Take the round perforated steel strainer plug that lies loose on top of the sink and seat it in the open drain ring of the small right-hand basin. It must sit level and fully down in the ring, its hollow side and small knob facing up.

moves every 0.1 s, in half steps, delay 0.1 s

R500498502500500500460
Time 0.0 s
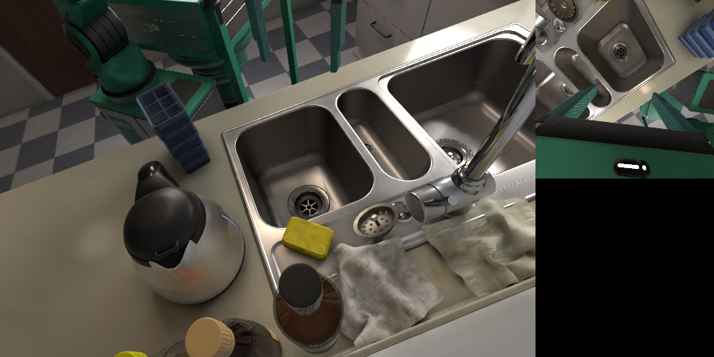C555 R501588369500600500410500544128e415491417

R506502486496500496460
R511506462490500490460
R517512438484500484460
R523514422480500480460
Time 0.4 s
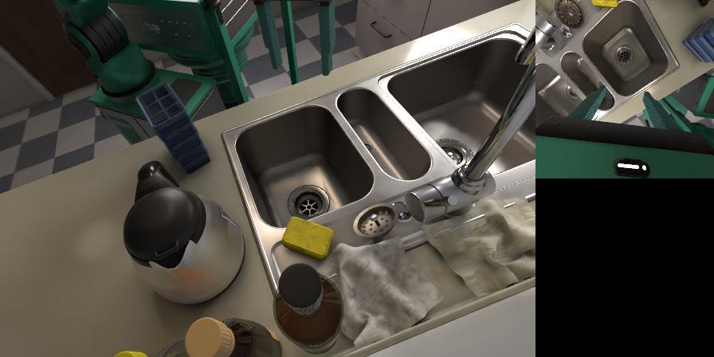C555 R502588364505600496411506544088e414491417

R525516410476500476460
R527516404474500474460
R527516400472500472500
R528516398472500472460
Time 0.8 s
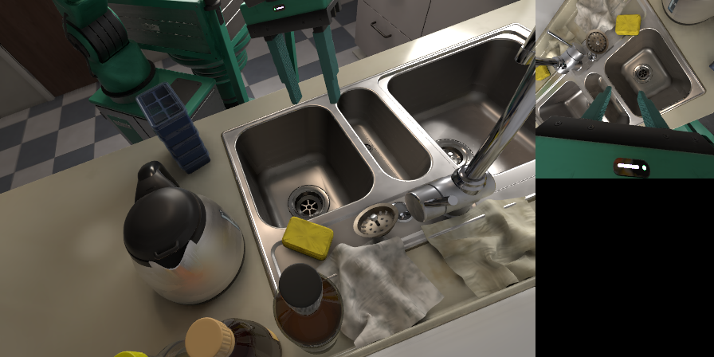C555 R507592344521595479413528541049e413491415

R529518400472500472500
R531526400474500472500
R531536406476500476500
R529546422482500482500
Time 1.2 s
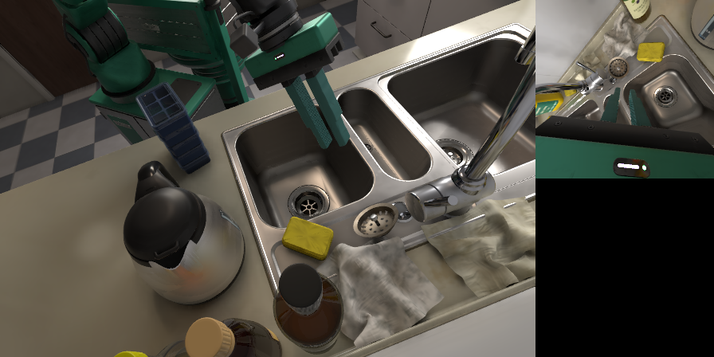C555 R513597323538584462421551534022e413493409

R529552442488500488500e531538452
R525550460492500492500
R522544476
R512534484
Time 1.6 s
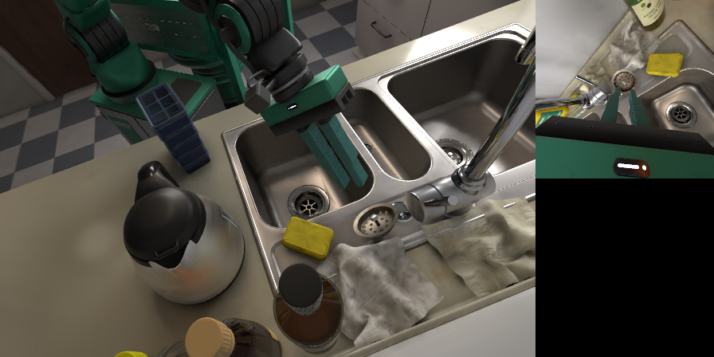C555 R518607312544578456425559530022e419499402

R510522492498500498500
R506510500
R502502502
hold
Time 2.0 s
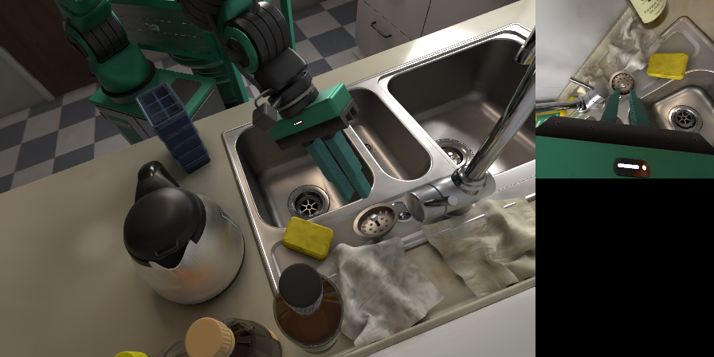C555 R520612310545577455426560529022e422502399

hold
hold
hold
R502498504
R502496504
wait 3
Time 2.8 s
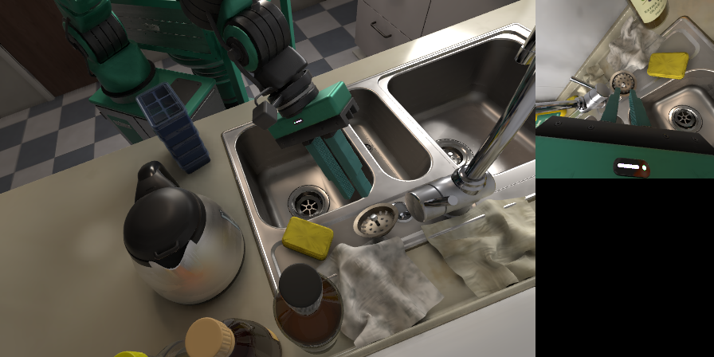C555 R520611310545577455426560529022e422502399

R510512490502500500500
R520526478502498500500
R524534472502498500500
R522528478
R518526482
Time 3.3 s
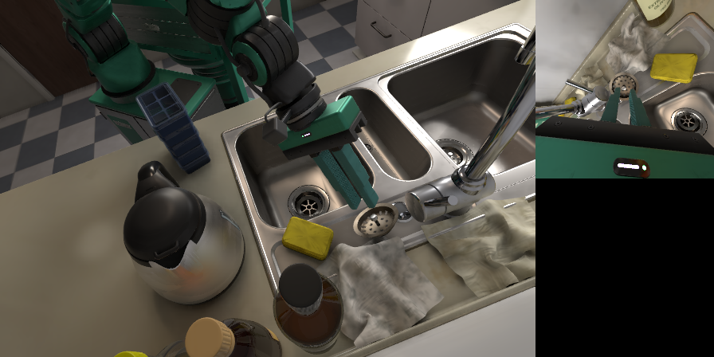C555 R523616306545578457425560529022e425506395

R518526484
R514524488
R512516492
hold
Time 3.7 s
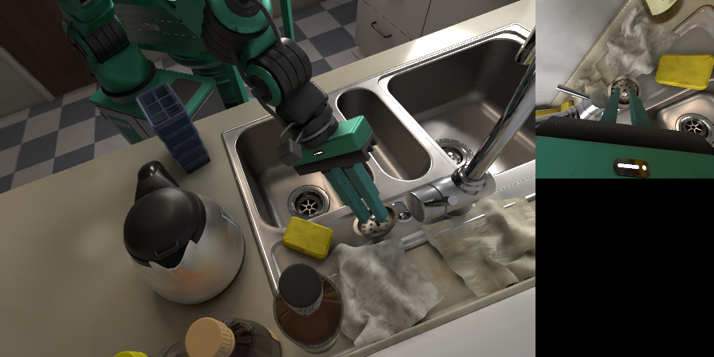C555 R526621302545578457425560529022e429511391

R502502500
hold
R502498502500500500478
hold
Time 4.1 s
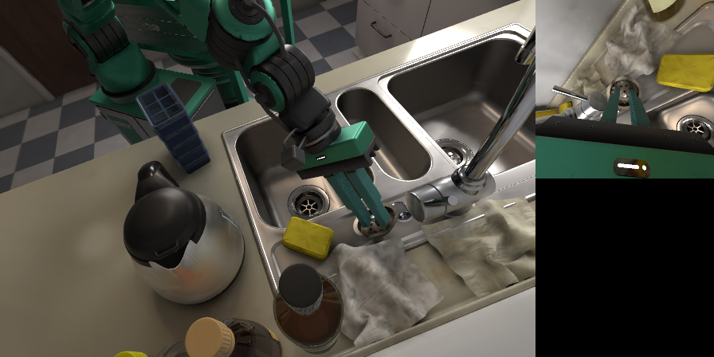C555 R527623302545578457425560529022e429512391

hold
hold
hold
hold
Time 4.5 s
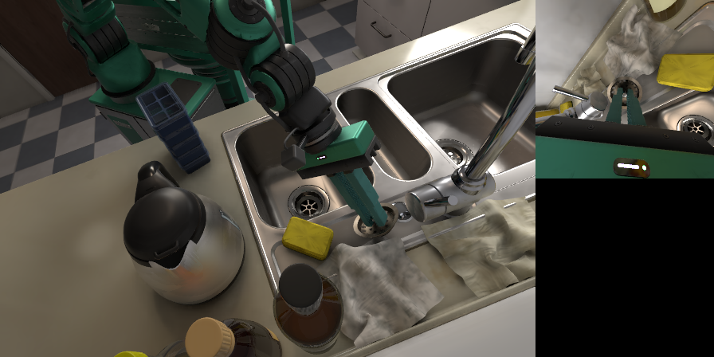C555 R527622302546578457425560529011e429512391

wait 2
R496480504502500502500
R490462510506500504500
R482448524510500510500
R473452540514500516500
R461464561518500520500
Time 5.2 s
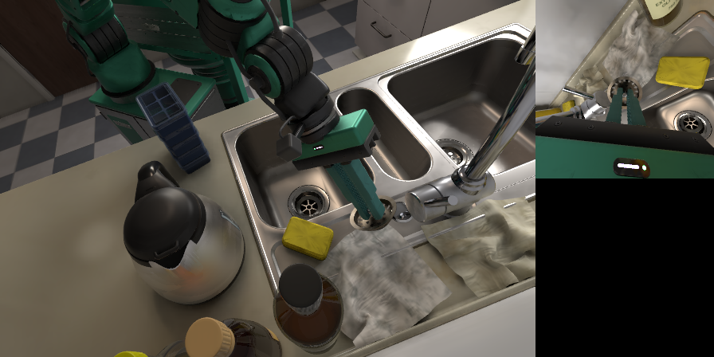C555 R525616304543581460424556532011e427509392

R449480575522500526500
R445494581526500530500
R443502587528500530500
R441514587528500530500e500500500
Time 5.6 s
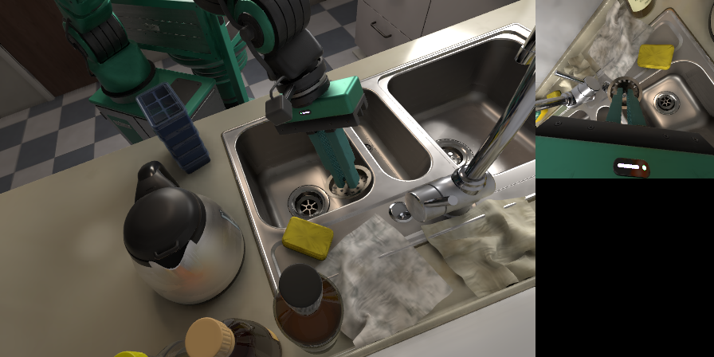C555 R515611317529592473416538539011e423504398

R443530585526500530500
R451558575524500528500
R457584563520500524500
R471602544516500516500
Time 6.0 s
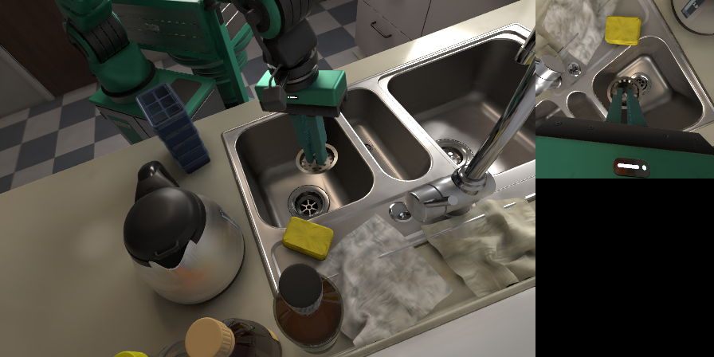C555 R504617334510599490411513543011e424503400

R482606530510500510500
R488614518506500506500
R492610514504500504500
R494606508
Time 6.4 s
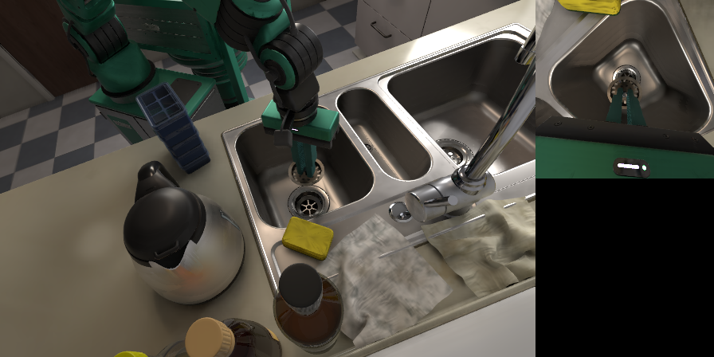C555 R499640341501600499410501544011e431511394

R498598504
R500580502
R500568502e522544474
R500552502e518538478
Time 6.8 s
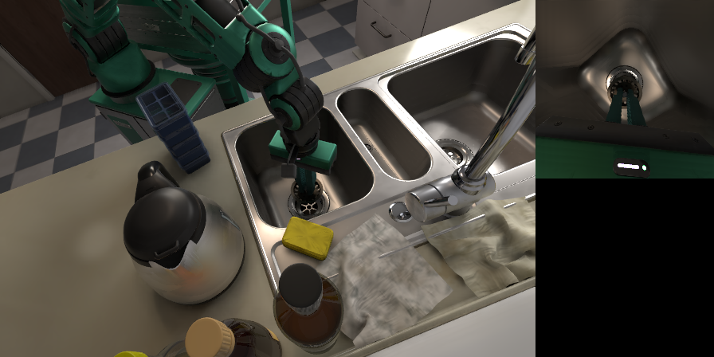C555 R498660342500600500410500544011e437521388

R502536502
R500518502
hold
hold
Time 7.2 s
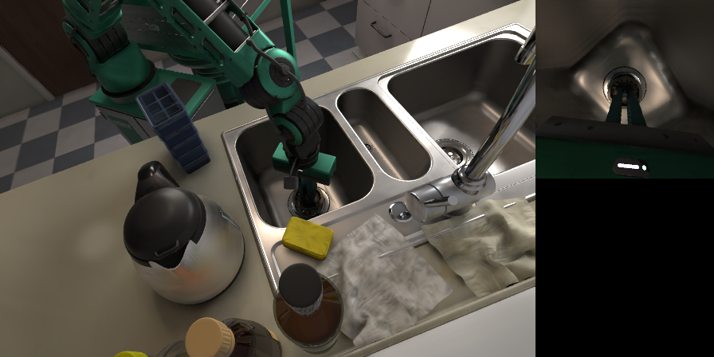C555 R498669342500600500410500544011e440525387

hold
R502508500
R502516500
R500520500
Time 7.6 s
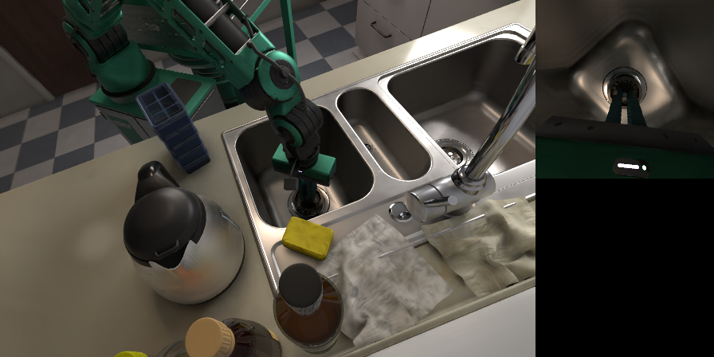C555 R498670342500600500410500544011e440526387

R500516500
R500518500
R502518500
R502520502
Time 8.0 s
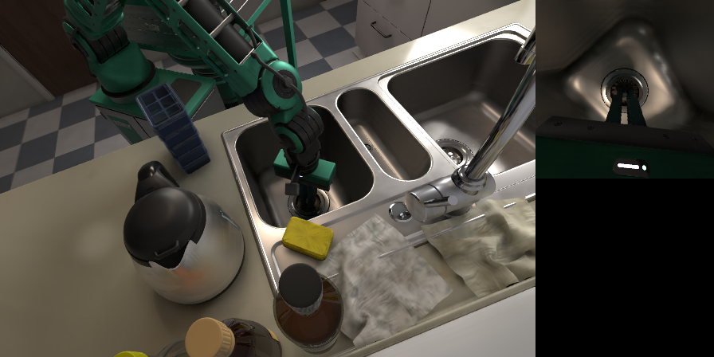C555 R498674342500600500410500544011e441528385

R500522502
R500522502
R500526502
R500524502
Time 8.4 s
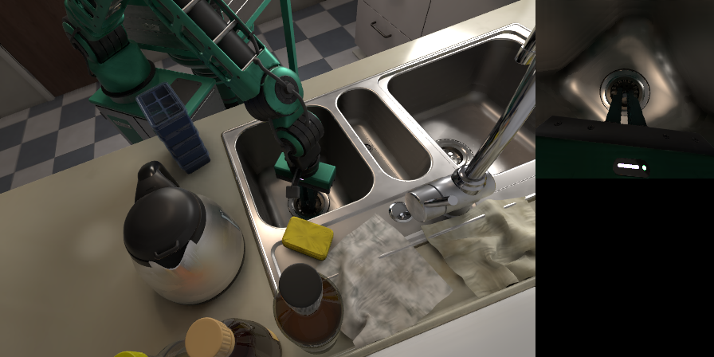C555 R498677341500600500410500544012e442530384

hold
R500516502
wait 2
R500508502
R500502502500500500510
R500500502500500500508
hold
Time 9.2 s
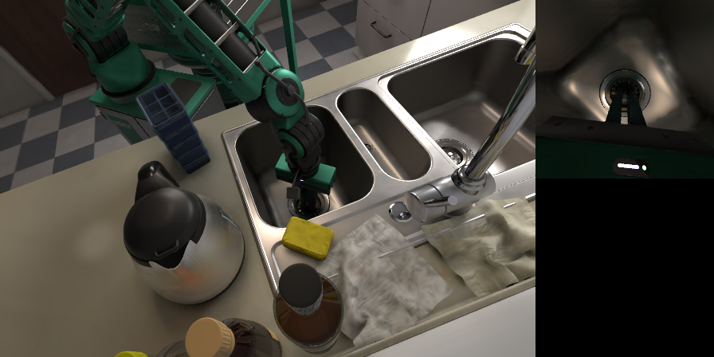C555 R498678341500600500410500544013e443531384

hold
R500498502
R500480502
R500458502500500500531
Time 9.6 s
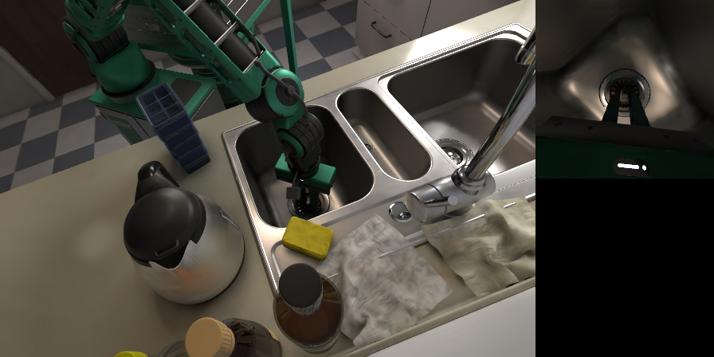C555 R498677342500600500410500544019e442531384

R502432500
R502416500
R500402502
R500394502
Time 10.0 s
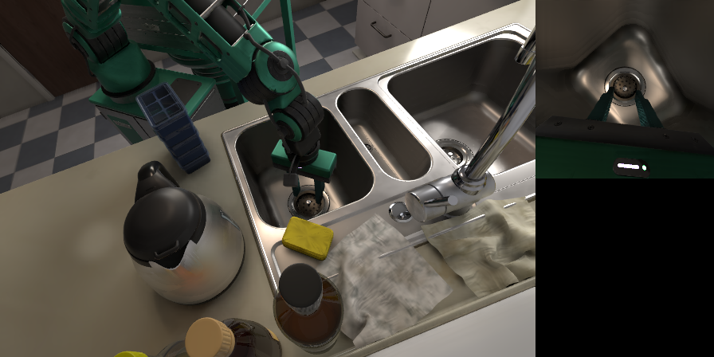C555 R498663341500600500410500544050e439524387

R502390502
R502394502
R502390502
R500392502
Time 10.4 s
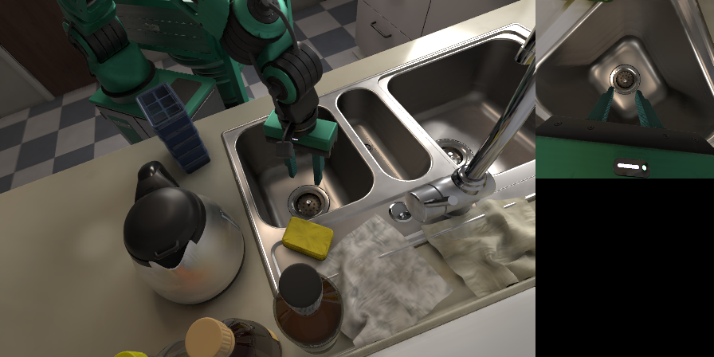C555 R498641342500600500410500544050e431513393

R500396502
R502406502e478478512
R502422502
R502442502
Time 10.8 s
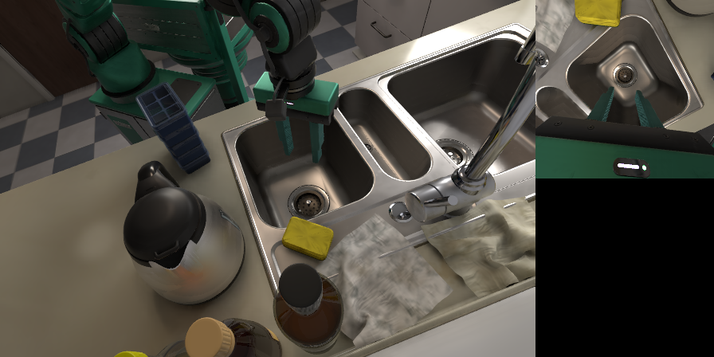C555 R498620342500600500410500544050e426505398

R500466502
hold
hold
hold
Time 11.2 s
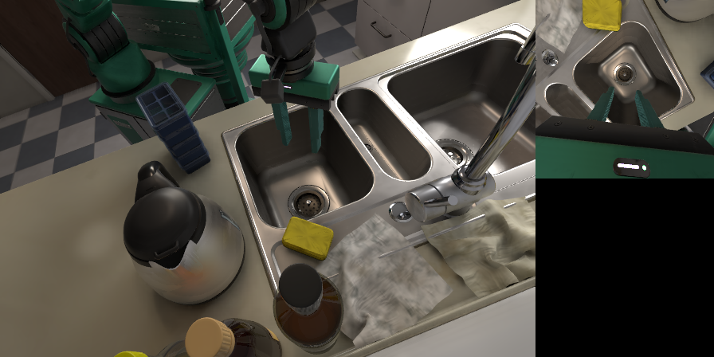C555 R498614342500600500410500544050e424503400

hold
hold
hold
hold
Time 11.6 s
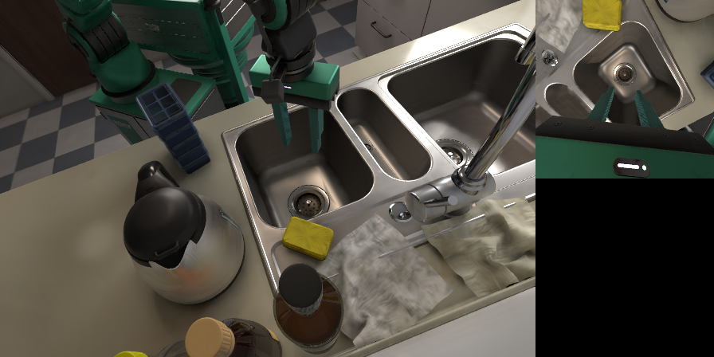C555 R498614342500600500410500544050e424503400

hold
hold
hold
hold
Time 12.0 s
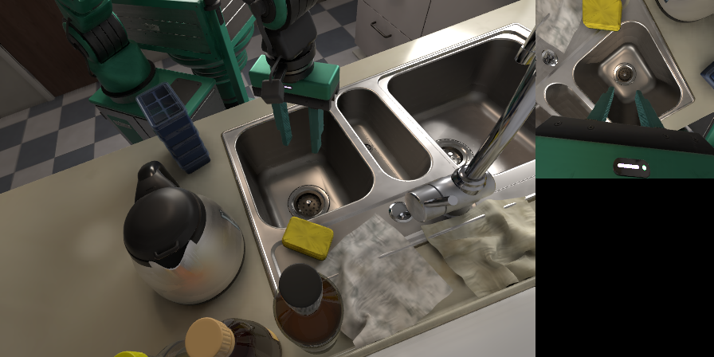C555 R498614342500600500410500544050e424503400

done
